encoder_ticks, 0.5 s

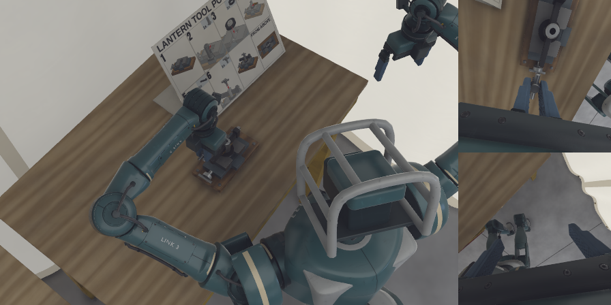R joints -8 128 43 95 -46 112 -148, 333 -333 1143, 0 0 -100, 0 -100 0, 110. L joints 129 44 -104 109 -60 95 2, 388 175 999, 0 1 -100, -87 -48 0, 15. Torso joints 254. Base. Camera -229 393 2096, 46 -22 -86, -42 -91 0
1954,3502,2541,3133,1524,3321,365,110,3514,2551,868,3291,1369,3128,2069,15,254,0,0,2048

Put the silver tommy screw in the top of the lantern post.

1954,3502,2541,3133,1525,3320,366,110,3491,2382,872,3155,1388,3092,2089,9,255,0,0,2048
